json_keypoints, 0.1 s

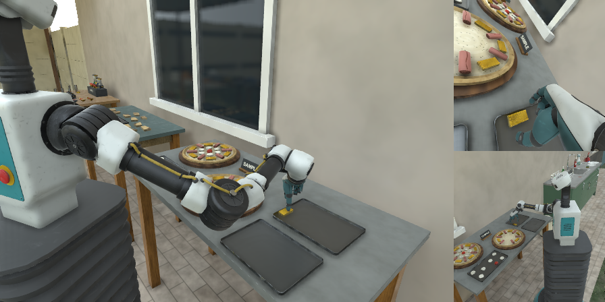R 471 -564 55, 0 -1 -100, 97 26 0, 44, tips 15 6 124, 15 87 125, 7 43 74, -10 40 66, -22 39 60. Base. Camera -414 -672 585, 87 34 -36, 37 -93 0
{"arm": {"points": [470.7, -562.7, 174.9, 439.7, -572.4, 55.0, 501.7, -555.8, 54.8], "thumb": [14.9, 6.2, 124.4], "index": [14.6, 87.5, 125.2], "middle": [6.6, 43.3, 74.4], "ring": [-10.1, 40.5, 65.8], "little": [-21.6, 39.1, 59.5]}, "base": [0.0, 0.0, 0.000]}

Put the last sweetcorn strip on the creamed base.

{"arm": {"points": [472.1, -569.0, 174.1, 439.6, -565.9, 54.2, 503.7, -560.3, 54.2], "thumb": [14.8, 6.9, 124.3], "index": [14.9, 87.7, 125.2], "middle": [6.6, 43.4, 73.7], "ring": [-10.2, 40.6, 65.2], "little": [-21.3, 39.1, 59.5]}, "base": [0.0, 0.2, 0.000]}
